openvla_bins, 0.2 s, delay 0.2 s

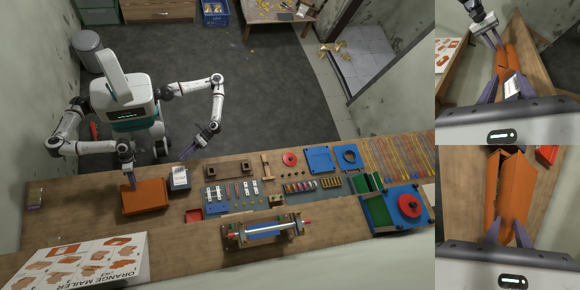R -460 219 1427, 5 84 54, 24 51 -82, 36. L -207 73 1489, -74 67 1, -22 -26 94, 49. Base. Camera 2326, 10 -38 -92

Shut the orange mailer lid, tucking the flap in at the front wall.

127 124 131 152 124 132 120 137 126 145 114 134 117 57 128 128 128
